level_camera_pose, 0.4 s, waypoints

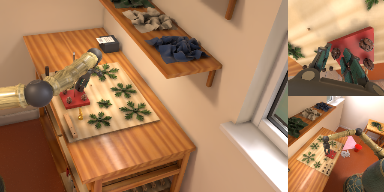R -226 1187 1590, -31 95 8, -25 0 -97, 39. Camera 2084, 7 61 79, 99 -12 0
R443797647469595508475500403039

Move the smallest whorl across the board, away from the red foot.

R444778651499600500481500402038
